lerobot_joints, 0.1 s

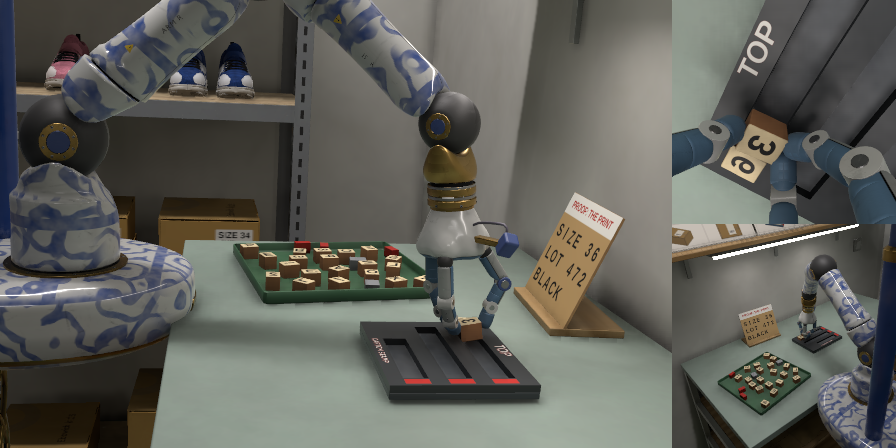R joints -2 41 -27 95 28 44 143, 562 -150 41, 11 0 -99, -99 2 -11, 19, tips 0 -36 145, 7 4 146, -7 4 146. Torso joints 536. Base. Camera 259 -1115 372, 14 97 -21, 99 -14 5
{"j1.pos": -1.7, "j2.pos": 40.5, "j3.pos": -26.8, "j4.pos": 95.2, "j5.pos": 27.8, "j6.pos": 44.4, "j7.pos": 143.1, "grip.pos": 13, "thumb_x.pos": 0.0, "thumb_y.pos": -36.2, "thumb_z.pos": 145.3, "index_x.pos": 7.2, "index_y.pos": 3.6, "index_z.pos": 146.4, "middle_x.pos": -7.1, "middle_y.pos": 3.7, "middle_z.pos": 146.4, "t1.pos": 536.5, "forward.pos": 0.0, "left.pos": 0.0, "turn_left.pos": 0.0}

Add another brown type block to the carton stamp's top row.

{"j1.pos": -1.9, "j2.pos": 42.4, "j3.pos": -27.5, "j4.pos": 92.2, "j5.pos": 26.7, "j6.pos": 48.0, "j7.pos": 144.7, "grip.pos": 3, "thumb_x.pos": 0.0, "thumb_y.pos": -29.9, "thumb_z.pos": 144.3, "index_x.pos": 5.4, "index_y.pos": 0.2, "index_z.pos": 145.3, "middle_x.pos": -5.4, "middle_y.pos": 0.2, "middle_z.pos": 145.3, "t1.pos": 536.4, "forward.pos": -0.1, "left.pos": 0.1, "turn_left.pos": 0.0}
